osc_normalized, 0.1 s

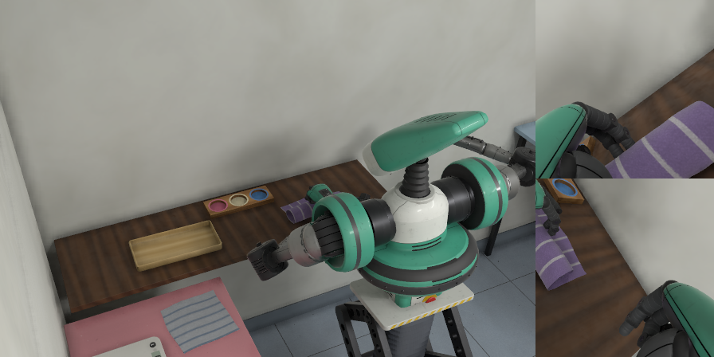R 486 -230 139, 1 0 -100, 86 52 1, 18, tips 15 24 125, 15 70 126, 7 43 74, -10 40 66, -21 39 60. L 513 9 35, 45 2 -89, -89 -3 -45, 40, tips 15 -17 125, 24 -73 126, 6 -72 126, -10 -40 66, -21 -39 59. Base. Camera -933 825 1403, 73 -32 -61, -39 -92 0

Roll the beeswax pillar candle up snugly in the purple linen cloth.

[0.000, 0.000, 0.000, 0.000, 0.000, 0.000, 0.63, 0.000, 0.000, 0.000, 0.000, 0.000, 0.000, 0.000, 0.000, 0.000, 0.000, 0.000, 0.000, 0.000, 0.000, 0.000, 0.000, 0.000, 0.000, 0.000, 0.000, 0.000, 0.49, 0.006, -0.076, -0.019, -0.005, 0.041, -0.011, -0.003, 0.037, -0.012, 0.001, -0.001, -0.014, 0.002, 0.003, -0.009, 0.000, 0.000, 0.000]
